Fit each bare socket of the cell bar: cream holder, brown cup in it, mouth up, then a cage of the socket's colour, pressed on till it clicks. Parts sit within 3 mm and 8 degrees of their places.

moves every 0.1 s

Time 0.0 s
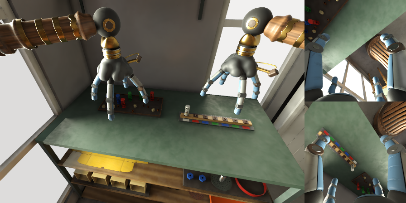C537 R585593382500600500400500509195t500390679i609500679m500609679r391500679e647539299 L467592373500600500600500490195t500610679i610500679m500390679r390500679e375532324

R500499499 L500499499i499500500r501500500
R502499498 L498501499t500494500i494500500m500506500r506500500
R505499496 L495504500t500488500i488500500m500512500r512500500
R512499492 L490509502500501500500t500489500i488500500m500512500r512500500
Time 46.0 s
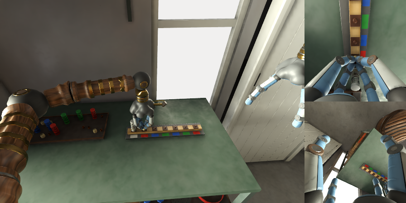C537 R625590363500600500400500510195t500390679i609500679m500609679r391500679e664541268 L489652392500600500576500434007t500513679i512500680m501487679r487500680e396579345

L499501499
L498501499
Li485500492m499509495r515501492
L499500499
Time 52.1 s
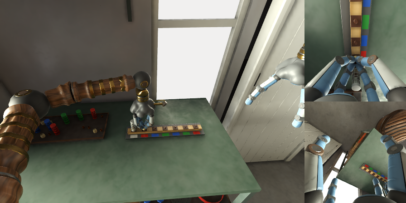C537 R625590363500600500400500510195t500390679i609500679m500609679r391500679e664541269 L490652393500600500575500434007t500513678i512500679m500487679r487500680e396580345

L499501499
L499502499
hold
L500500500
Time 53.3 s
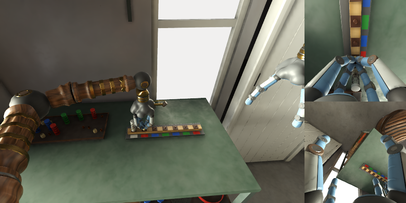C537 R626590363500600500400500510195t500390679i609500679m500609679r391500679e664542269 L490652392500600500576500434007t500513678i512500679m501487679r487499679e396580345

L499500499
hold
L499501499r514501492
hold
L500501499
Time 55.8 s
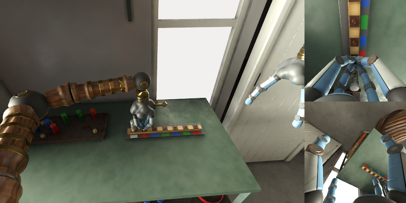C537 R625590363500600500400500510195t500390679i609500679m500609679r391500679e664541268 L490652391500600500576500434007t500513678i512500679m500487678r486500680e396580345

hold
L499501500
L499502500
L499502499
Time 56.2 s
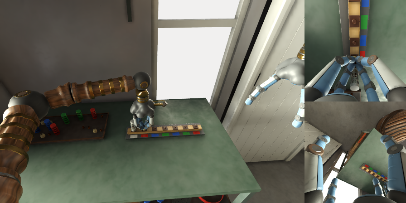C537 R625590363500600500400500510195t500390679i609500679m500609679r391500679e664541268 L490652391500600500576500434007t500513678i512500679m500487678r486500680e396580345

L498501498
L497499498
hold
L499500499
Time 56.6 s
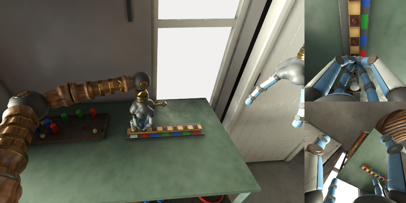C537 R625590363500600500400500510195t500390679i609500679m500609679r391500679e664541268 L489652391500600500575500434007t500513678i512500679m500487678r486500680e395580345

L499501499
L499502499
Lm501511493r515500491
L498501498
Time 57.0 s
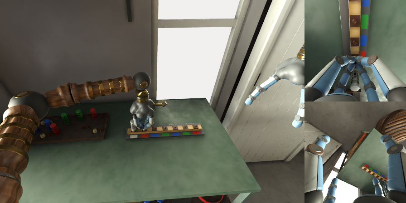C537 R625590363500600500400500510195t500390679i609500679m500609679r391500679e664541268 L489652392500600500575500434006t500513678i512500679m500487678r486500680e395581345

L497499498
L498500499
hold
L499501499
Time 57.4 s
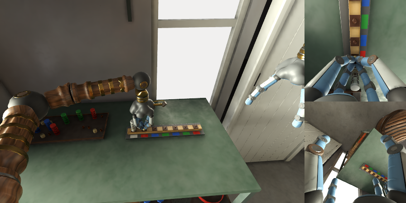C537 R625590363500600500400500510195t500390679i609500679m500609679r391500679e664541268 L489652392500600500575500434006t500513678i513500679m501487678r487500679e395581345

hold
L498502499
L497501499i486500493m499511495
L496500499
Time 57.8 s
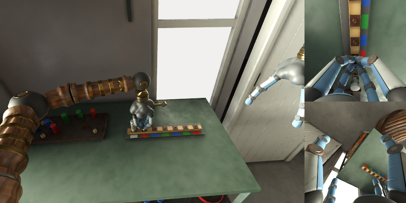C537 R625590363500600500400500510195t500390679i609500679m500609679r391500679e664541269 L489652392500600500575500434007t500513678i513500679m501487678r487500679e395581345

L498500499
L499501499
hold
hold
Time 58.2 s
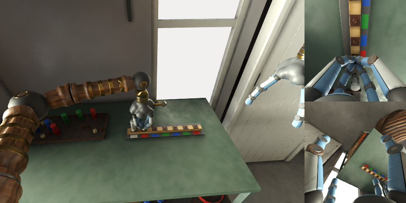C537 R625590363500600500400500510195t500390679i609500679m500609679r391500679e664541269 L489652392500600500575500434007t500513678i513500680m501487679r487500679e395581345

L499501499
L498500500
L497499500
L498499499
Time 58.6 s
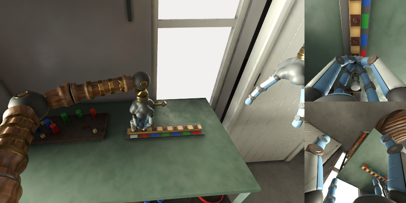C537 R625590363500600500400500510195t500390679i609500679m500609679r391500679e664541269 L489652392500600500575500434007t500513678i513500680m501487679r487500679e395581345

L499500499
L499501499
L499501499
L499502499
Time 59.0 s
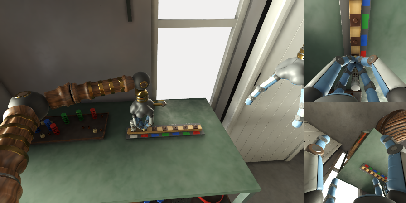C537 R625590363500600500400500510195t500390679i609500679m500609679r391500679e664541269 L489652392500600500575500434007t500513678i513500680m501487679r487500679e395581345

L498502499
L498502499t501493496i485499491m499511493r514501492
L499502499
L499501499
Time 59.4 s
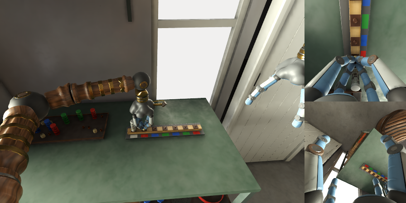C537 R625590363500600500400500510195t500390679i609500679m500609679r391500679e664542269 L489652392500600500575500434007t500513679i513500680m501487678r487500679e395581345

hold
hold
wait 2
L501501496
L501500494
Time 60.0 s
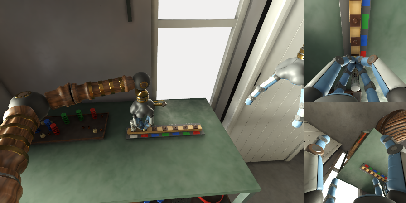C537 R625590363500600500400500510195t500390679i609500679m500609679r391500679e664541269 L489652392500600500576500434007t500513678i512500679m500487678r487500679e396581345

L498499496
L497499500t501493496i485502492m500511494r514500492
L498500500
L499501499
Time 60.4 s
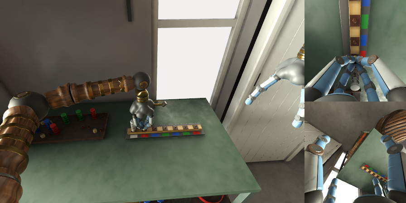C537 R625590363500600500400500510195t500390679i609500679m500609679r391500679e664541268 L489652392500600500576500434007t500513678i513500680m500487678r487500679e395581345

L499501499
L499502499
hold
L497500498
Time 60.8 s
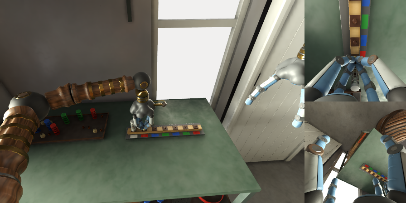C537 R625590363500600500400500510195t500390679i609500679m500609679r391500679e664541269 L489652392500600500576500434007t500513678i512500680m500487678r487500679e395581345

L497499499
L498500499
L499501499
L499501499
